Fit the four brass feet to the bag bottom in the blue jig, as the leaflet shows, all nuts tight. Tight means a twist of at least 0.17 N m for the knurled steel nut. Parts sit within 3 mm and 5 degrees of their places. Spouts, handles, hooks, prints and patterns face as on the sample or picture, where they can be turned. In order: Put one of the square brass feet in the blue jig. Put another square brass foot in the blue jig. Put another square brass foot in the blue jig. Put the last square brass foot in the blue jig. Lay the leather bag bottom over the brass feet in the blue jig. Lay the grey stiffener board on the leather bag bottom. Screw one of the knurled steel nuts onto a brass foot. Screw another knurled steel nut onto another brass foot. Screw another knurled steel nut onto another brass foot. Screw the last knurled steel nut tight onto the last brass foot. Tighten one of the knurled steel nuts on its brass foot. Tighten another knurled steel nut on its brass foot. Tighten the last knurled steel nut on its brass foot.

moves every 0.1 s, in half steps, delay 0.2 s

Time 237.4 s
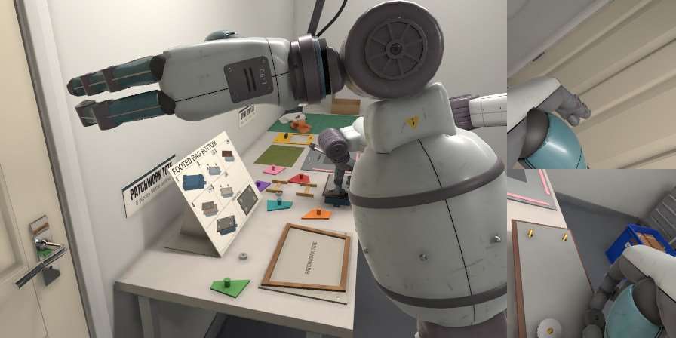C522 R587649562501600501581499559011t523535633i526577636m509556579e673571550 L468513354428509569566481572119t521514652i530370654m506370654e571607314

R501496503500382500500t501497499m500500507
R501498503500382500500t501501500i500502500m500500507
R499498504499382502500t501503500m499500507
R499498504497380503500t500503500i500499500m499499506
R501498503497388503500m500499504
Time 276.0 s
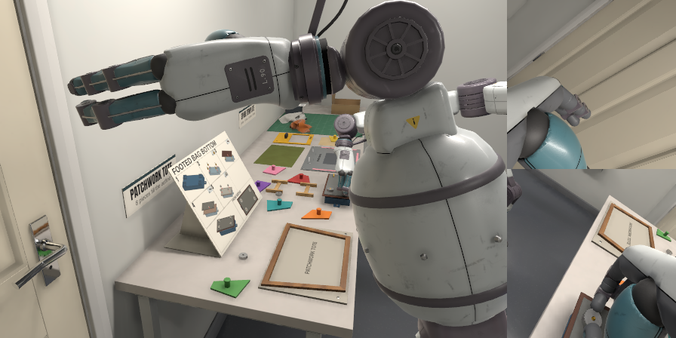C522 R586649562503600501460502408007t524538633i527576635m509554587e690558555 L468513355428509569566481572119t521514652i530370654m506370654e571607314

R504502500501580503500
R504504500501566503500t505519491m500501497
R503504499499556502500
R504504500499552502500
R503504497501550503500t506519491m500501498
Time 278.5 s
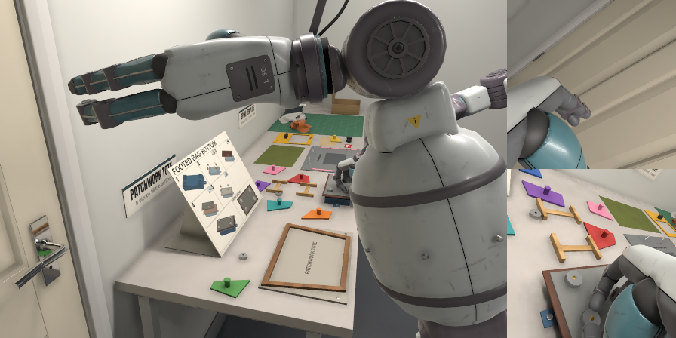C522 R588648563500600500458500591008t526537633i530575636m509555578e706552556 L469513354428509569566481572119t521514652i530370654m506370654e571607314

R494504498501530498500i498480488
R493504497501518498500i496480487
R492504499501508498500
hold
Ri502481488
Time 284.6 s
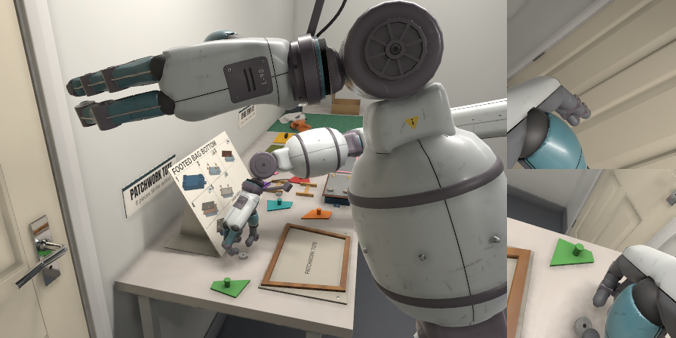C522 R490653476501600501432501427019t524531633i525585635m509554592e613576514 L468513354428510569566481572119t521514652i530370654m506370654e571607314

hold
hold
R499512502
R502524501
R503530499
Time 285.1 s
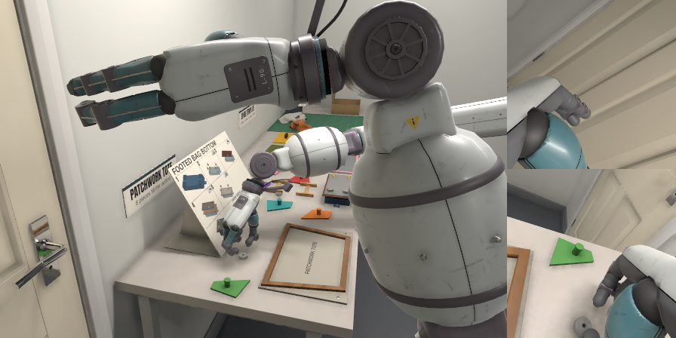C522 R490653476501600501432501427019t524531633i525585635m509554592e613575514 L468513354428509569566481572119t521514652i530370654m506370654e571607314

R500524500
R500520500
R500518500
R500510500
hold
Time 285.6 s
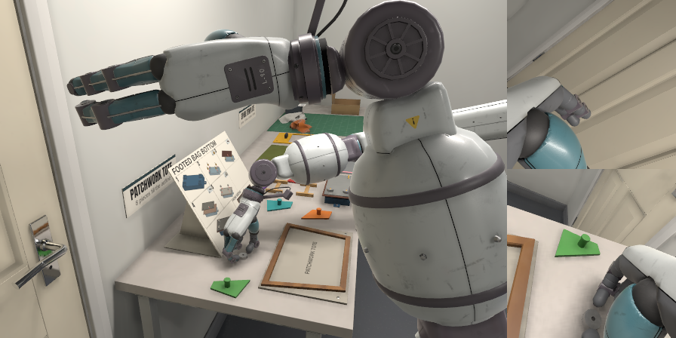C522 R490659476501600501432501427019t524531633i525585635m509554592e613578512 L468513354428509569566481572119t521514652i530370654m506370654e571607314

hold
Rt500502500i500497500
R502502501t500504500i500495500
hold
R500502500498500499500t500503500i501495500
R500500500t500502500i501495500
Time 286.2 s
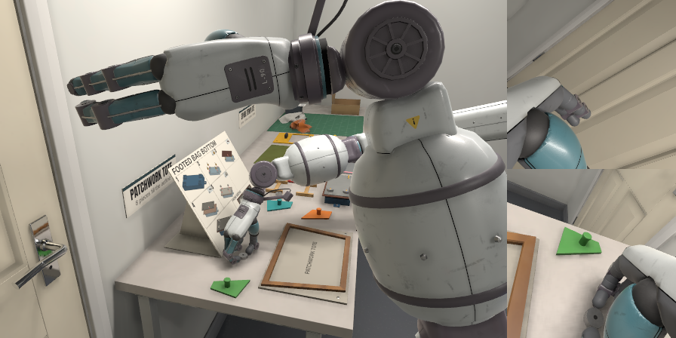C522 R490660476501600501432501427015t524533633i526582635m509554592e613579512 L468513354428509569566481572119t521514652i530370654m506370654e571607314

R500500500500500500500t500502500i501495500
Rt500501500i500500501
Rt500500499i500499499
Rt500502499i500498499m500500496
hold
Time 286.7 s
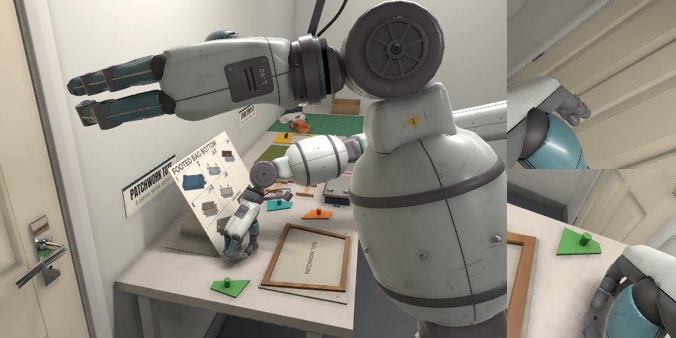C522 R490660476501600501432501427010t524536633i527577635m509554592e613579512 L468513354428509569566481572119t521514652i530370654m506370654e571607314

Rt500503499i500497499m500500496
Rt500503499i500496499m500500496
Rm500500496
Rt500503499m500500496
Rm500500496
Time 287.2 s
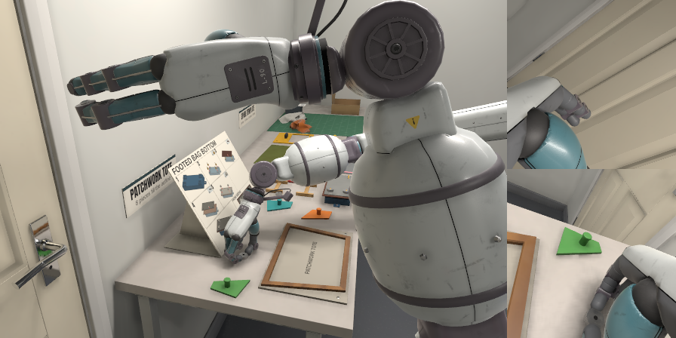C522 R490660476501600501432501427009t524536633i526576635m509555586e613579512 L468513354428509569566481572119t521514652i530370654m506370654e571607314

hold
R500494500
R500484500
R504470506500496500500
R510462513500492500500
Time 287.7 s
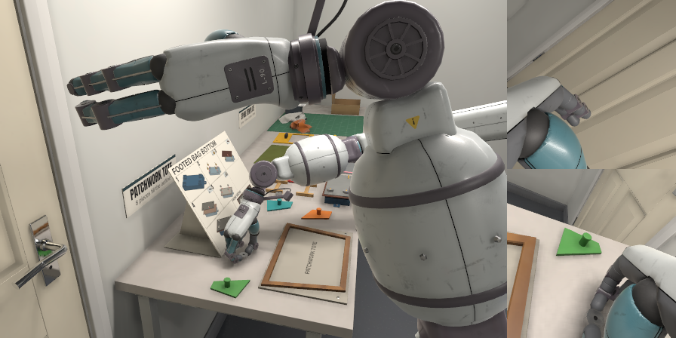C522 R490660476501600501432501427009t524536633i526576635m509555582e613579512 L468513354428509569566481572119t521514652i530370654m506370654e571607314

R523452524500482500500e512476524
R538442539500466500500e514472529
R551442557498452499500e515474527
R559458564499442497500e508482514
R563476570499438497500e499486504
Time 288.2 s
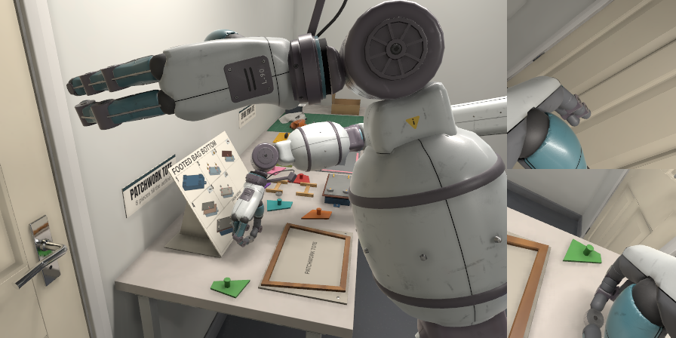C522 R496647482500600501446501416009t524536633i526576635m509555582e616574518 L468513354428509569566481572119t521514652i530370654m506370654e571607314

R561482569499436497500
R562488567499436497500
R562490565501436496500
R562492567501436496500
R562496567501436496500
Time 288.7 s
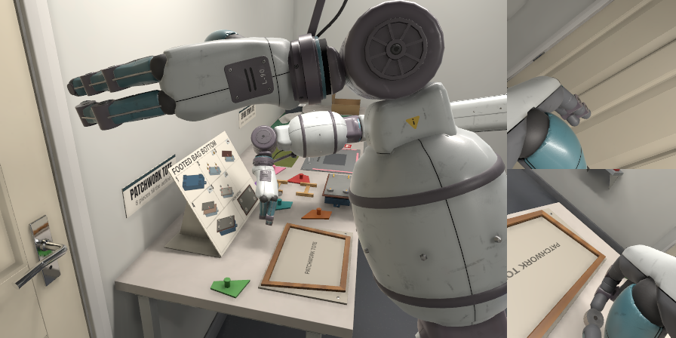C522 R512642500500600500499500400009t524536633i526576635m509555582e617570520 L468513354428510569566481572119t521514652i530370654m506370654e571607314

R561500565501436496500e487480495
R561500565501436496500e494480500
R556498561501446496500e500484506
R547500551501460496500e507490509
R532502534501476498500
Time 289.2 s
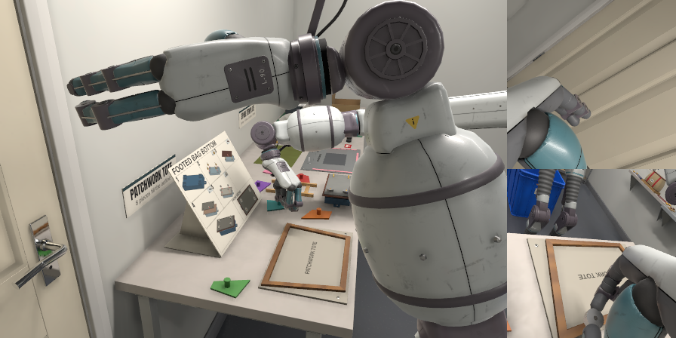C522 R528640517500600500553500415009t524536633i526576635m509555582e615566520 L468513354428509569566481572119t521514652i530370654m506370654e571607314

R513500516501490498500
hold
hold
hold
R502500501 B500499500
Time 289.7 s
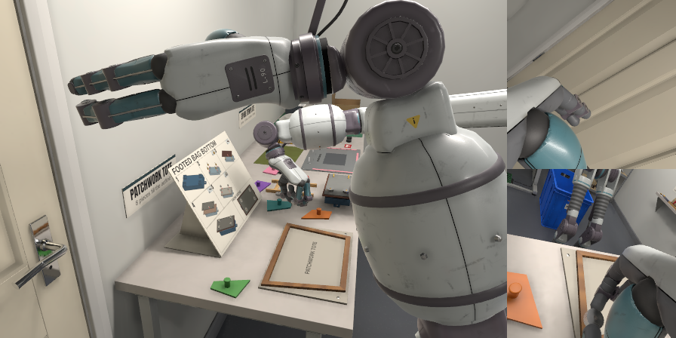C522 R533640523501600500564500423009t524536633i526576635m509555582e617565522 L468513355428509569566481572119t521514652i530370654m506370654e571607314

B499496500
B498492500
B497487500
B496482500
B495478500
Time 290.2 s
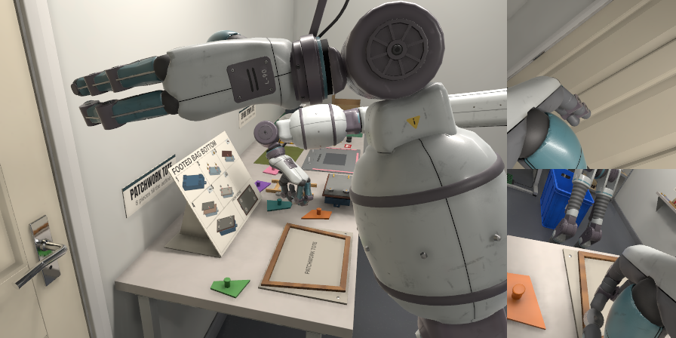C522 R534640525501600501564500423009t524536633i526576635m509555582e618565524 L469513356428509569566481572119t521514652i530370654m506370654e572607315

B494474500
B494471500
B493468500
B492466500
B492464500
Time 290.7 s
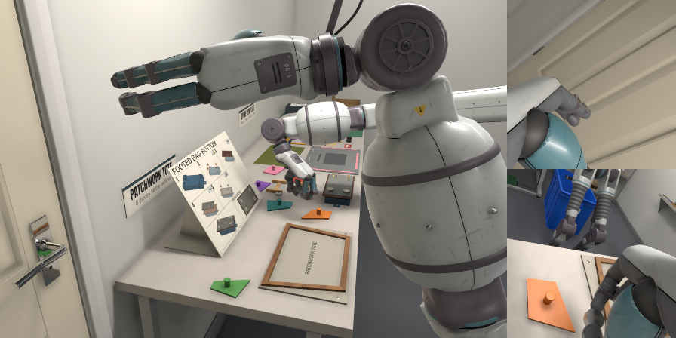C522 R540640537501600501564500423009t524536633i526576635m509555582e624565534 L476513368428509569566481572119t521514652i530370654m506370654e578607326

B492462500
B491461500
B491461500
B491461500
B492461500
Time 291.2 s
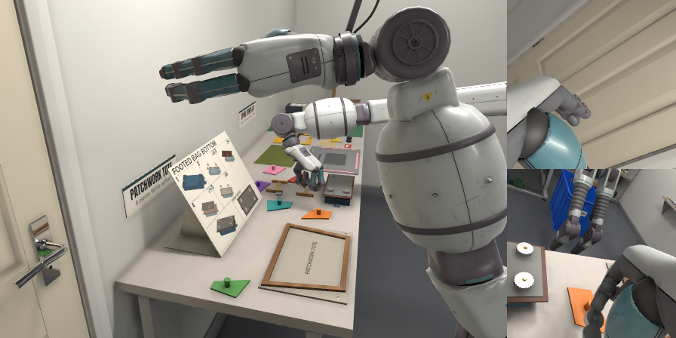C522 R550641554501600501564500423009t524536633i526576635m509555582e633565551 L485513385428509569566481572119t521514652i530370654m506370654e587607343

B492462501
B492464500
B492466500
B493469500
B494472500
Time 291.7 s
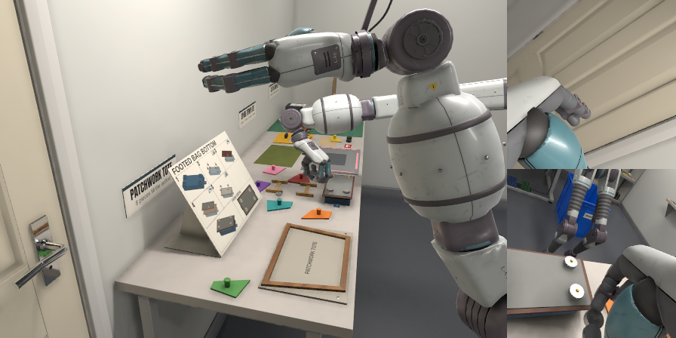C522 R560641572501600501564500423009t524536633i526576635m509555582e643565569 L495513403428510569566481572119t521514652i530370654m506370654e597607360

B494475500
B495479500
B496483500
B497488500
B498492500
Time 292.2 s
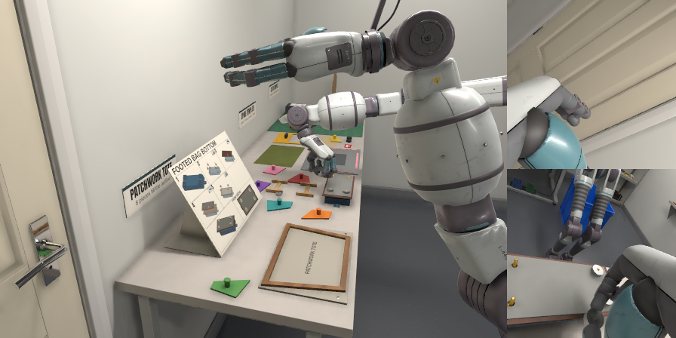C522 R567641584501600500564500423009t524536633i526576635m509555582e650565582 L502513415428509569566481572119t521514652i530370654m506370654e605607373

hold
hold
hold
R509496510500492500500
R524490522500480500500
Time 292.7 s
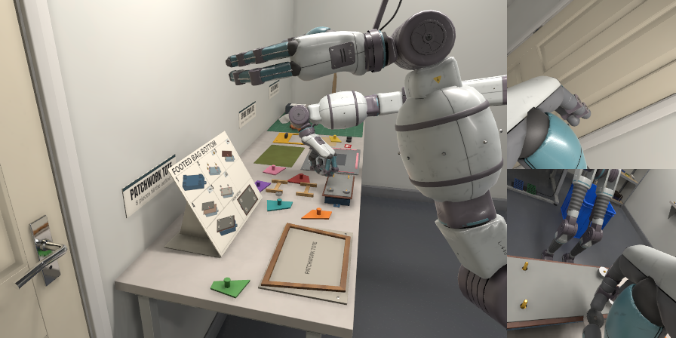C522 R568641586501600501564500423009t524536633i526576635m509555582e652565585 L503513417428509569566481572119t521514652i530370654m506370654e606607377

R537484538500468500500
R544482545500458500500
R549484549500452500500
R546492546500452500500e529472531
R537506536501464498500e519470523
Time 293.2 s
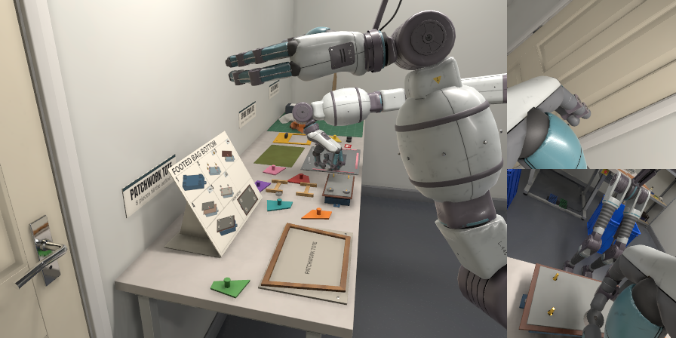C522 R576637594501600501581500442009t524536633i526576635m509555582e656563589 L504513417428509569566481572119t521514652i530370654m506370654e606607376

R525514525501478498500e510482513
R511516511
hold
hold
hold
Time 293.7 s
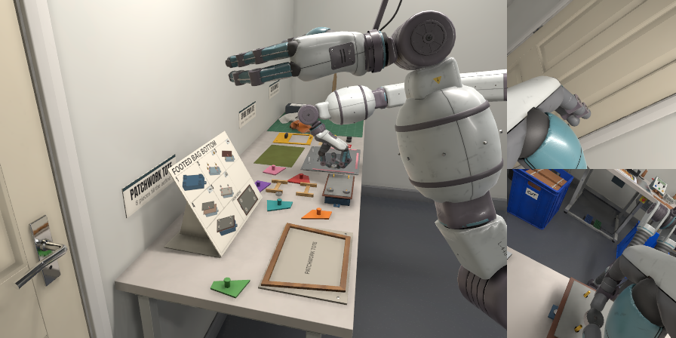C522 R583639601501600500593499462009t524536633i526576635m509555582e661558595 L503513417428509569566481572119t521514652i530370654m506370654e606607376

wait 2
R502514501
R504526501
R504530501
R500520500
R500516500
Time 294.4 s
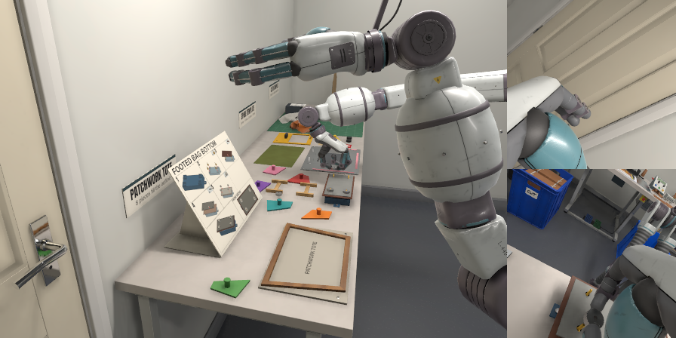C522 R583642601501600501593499462009t524536633i526576635m509555582e661560594 L503513417428509569566481572119t521514652i530370654m506370654e606607376

R500512500
R500512500
R500512500
R500512500
R500510500
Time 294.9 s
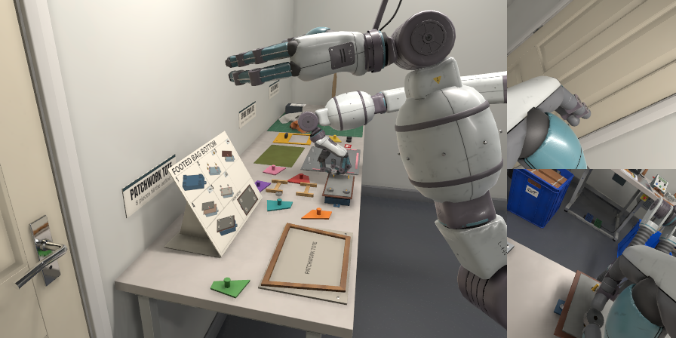C522 R583646601501600501593499462009t524536633i526576635m509555582e660562593 L503513417428509569566481572119t521514652i530370654m506370654e606607376

R500506500
hold
hold
R500502500500522500500t501505499i501494497m500501499
R498502499500548500500t501506498i502493496m500501498
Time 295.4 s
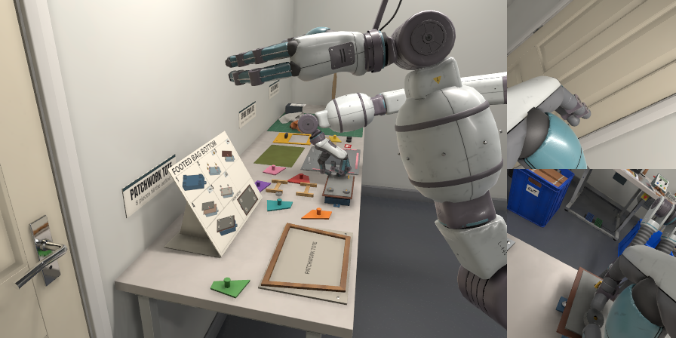C522 R583648601501600501593499462009t524536633i526576635m509555582e660563593 L503513417428509569566481572119t521514652i530370654m506370654e606607376

R497502501500578500500e523510513
R497500501500600500500t501507498i501493497
R497500503499612502500m500500499e570510545
R499502504499616502500
R499500504499616504500e611504563
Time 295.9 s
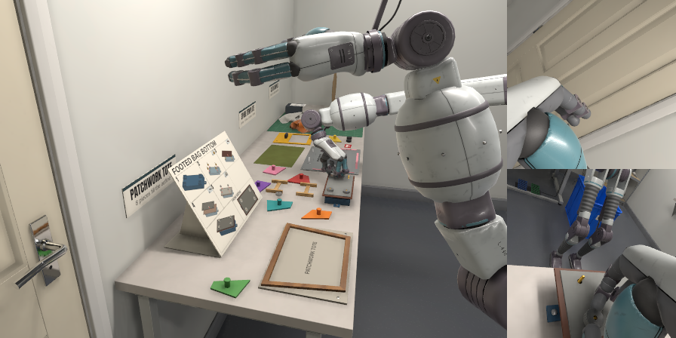C522 R583649601502600502554500416009t524536633i527575634m509556580e664565595 L503513417428509569566481572119t521514652i530370654m506370654e606607377

R500500504497616503500
R500500504497614503500
R500500504499610504500e623482548
R500500504500598504500e601464540
R501500503500586506500e576446532
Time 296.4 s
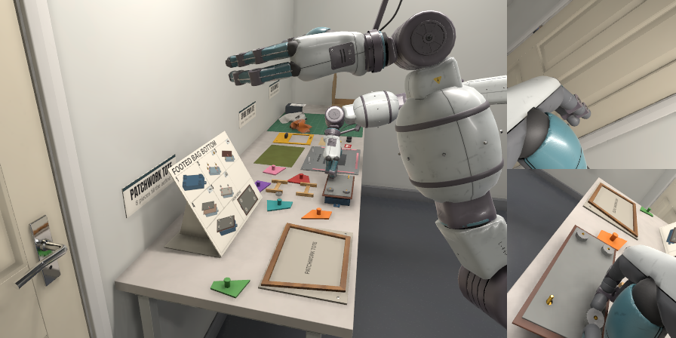C522 R582649602503600501456502410009t524536633i527575634m509556579e691566609 L504513417428509569566481572119t521514652i530370654m506370654e606607376

R501500503500578504500e551434524
R501500503499566504500
R502500501499552504500e526462510
R502502501499546502500
R502500501501546503500
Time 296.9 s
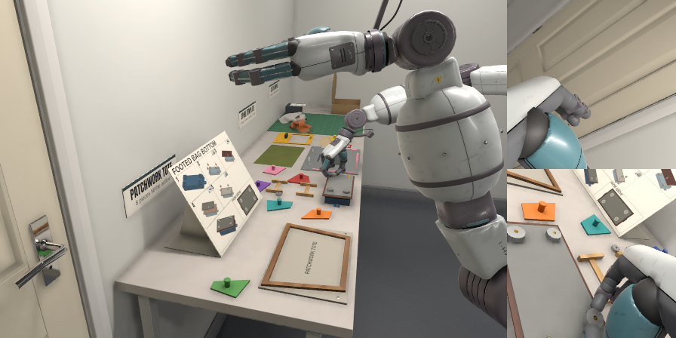C522 R583649602502600500408502461009t524536633i527575634m509556579e708553617 L503513417428509569566481572119t521514652i530370654m506370654e606607376

R500500500501546503500e509478504
R502500501499546502500
R502500501500546500500
R502502501500548500500
R500502500500548500500
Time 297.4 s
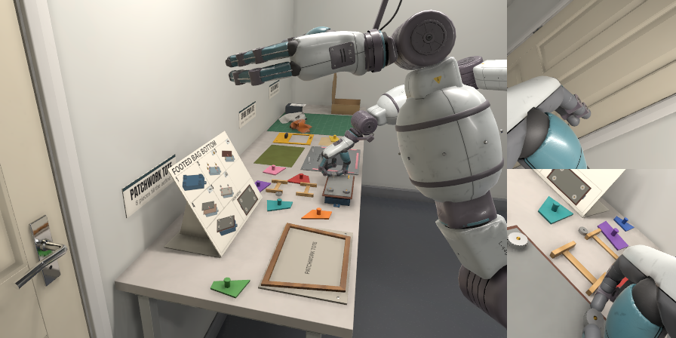C522 R583649603501600500400501501009t524536633i527575635m509556579e712547618 L503513417428509569566481572119t521514652i530370654m506370654e607607376

R502500501500552500500e492508499
R502500501502564501500
R502500501502576501500
R503500499502586501500e451518487
R503500499501600498500
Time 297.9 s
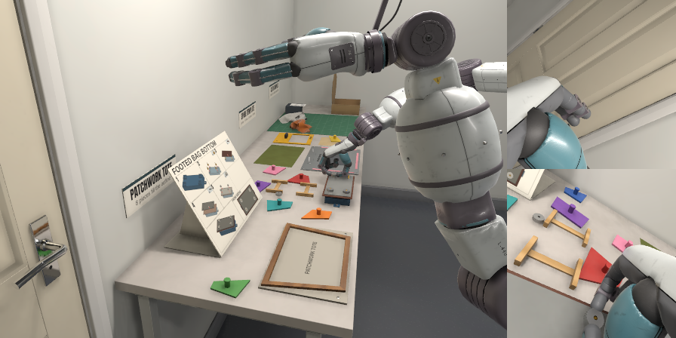C522 R584649603500600499413500549009t524536633i527575634m509556579e711550618 L503513417428509569566481572119t521514652i530370654m506370654e606607377

R503500499501612498500
R501502496501616498500e396530463
R501502496501616496500
R501500496501616496500e394530452
R502502494500616496500
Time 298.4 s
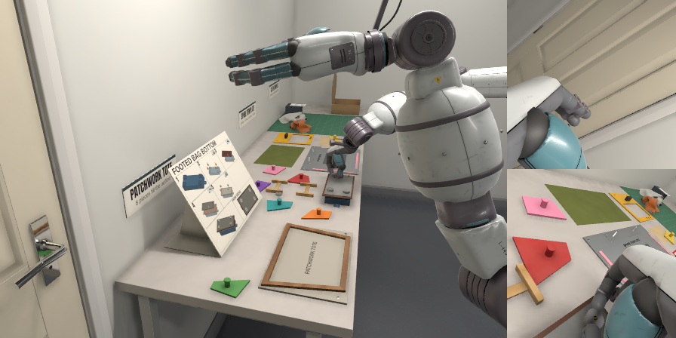C522 R584649603498600499488500599009t524536633i527575635m509556579e694556612 L503513417428509569566481572119t521514652i530370654m506370654e607607376

R500500494500616496500e407536446
R500502494500598496500
R500500496500556496500
hold
R503500499
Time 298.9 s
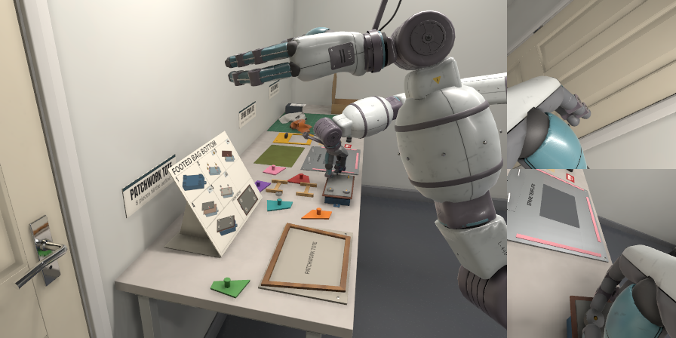C522 R584648602499600501574500568009t524536633i527575634m509556579e673564601 L503513417428510569566481572119t521514652i530370654m506370654e606607376

hold
hold
R500500500499500497500t501506498i501495498
Rt500502499i500498499
R498500499t500499500i500500499
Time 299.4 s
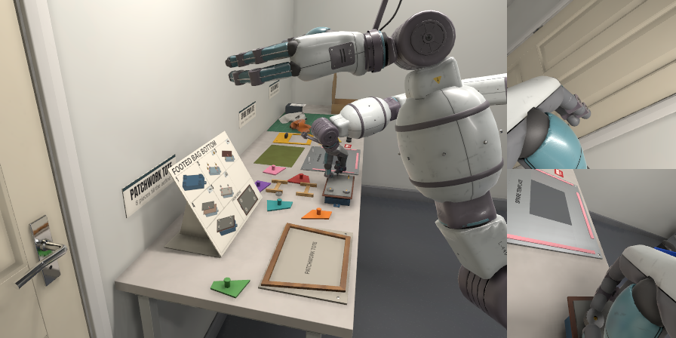C522 R584648602500600501575499566009t524536633i527575634m509556579e671565600 L503513417428509569566481572119t521514652i530370654m506370654e607607376

Ri500501500
Rt500499500
Rt500499500
Rt500497500i500502500
Rt500495500i499504499
Rt500497500
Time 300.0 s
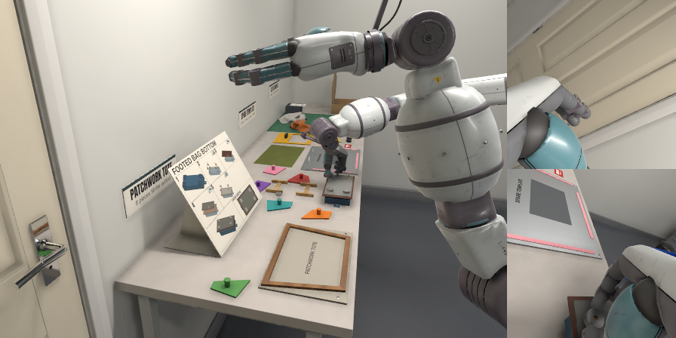C522 R584648602501600501576499566012t524534633i526577635m509556579e670565599 L503513417428509569566481572119t521514652i530370654m506370654e607607376

Rt500501500i499504500m500499504
Rm500499508
R500500500500494500500t500502500i500501501m500498509
R499500502500482500500t500501500m500500507
R501498503500448500500m500500505e531478525
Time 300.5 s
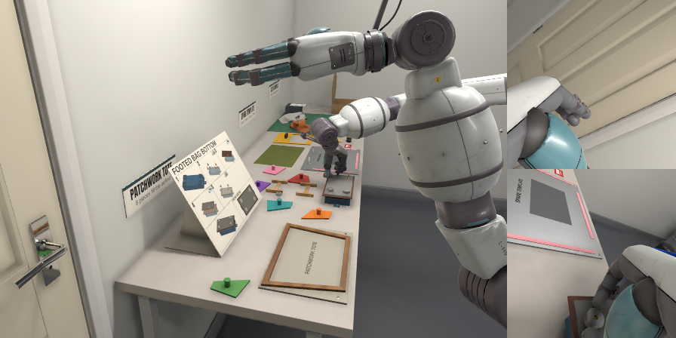C522 R584648602501600501575499566015t524533633i526582634m509554585e670565599 L503513417428509569566481572119t521514652i530370654m506370654e607607376

R501498503499410502500m500501504
R502496505499388502500e581460551
R502496505499382502500
R501496503499382502500e599462548
R499500502499382502500
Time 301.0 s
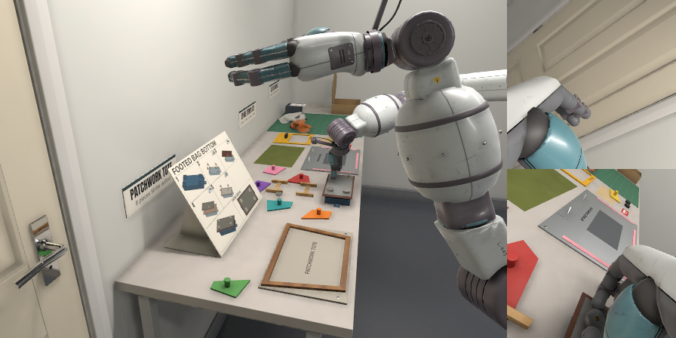C522 R584648603501600500518499598015t524533633i526582635m509555592e681560606 L503513417428509569566481572119t521514652i530370654m506370654e606607376

R497496503499384502500e602470536
R499498502497386501500
R499498502497398503500
R499498502496416505500e555480513
R497498501497426503500
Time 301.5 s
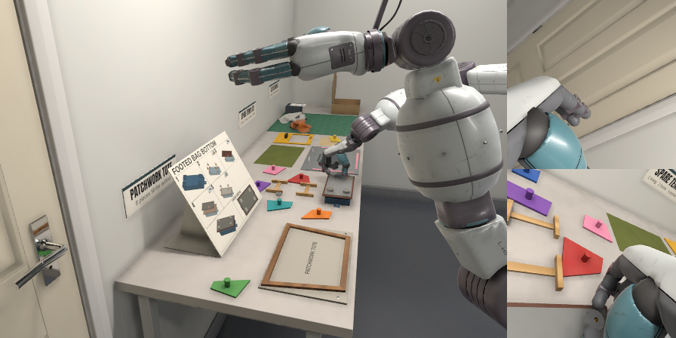C522 R583648603503600501425501566015t524533633i526582635m509555593e704552616 L503513417428509569566481572119t521514652i530370654m506370654e606607376

R496498500497434503500e519478505
R497500501497444501500e503476503
R499498502497450501500
R497496501497454501500
R499500502497454501500
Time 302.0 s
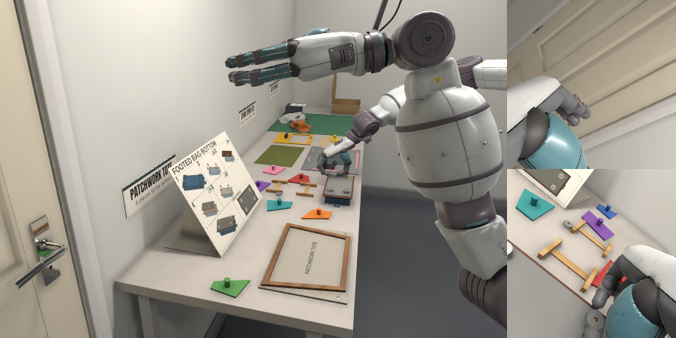C522 R583648602502600501401502511015t524533633i526582635m509555593e711547618 L503513417428509569566481572119t521514652i530370654m506370654e606607376

R497498501499454502500
R497500501500454500500e486504497
R498500499498454499500
R498500499498452499500
R501502498498450499500e477524493
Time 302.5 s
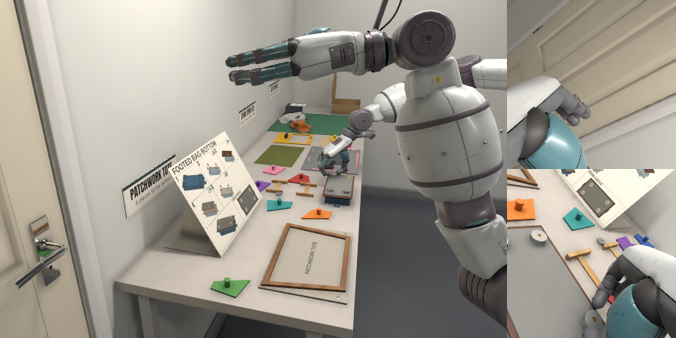C522 R583648603501600501405501470015t524533633i526582635m509555593e710546618 L504513417428509569566481572119t521514652i530370654m506370654e606607376

R501500498500446500500
R499500497500434500500
R499500497500422500500e431528479
R499502497501408498500
R499502497501394498500
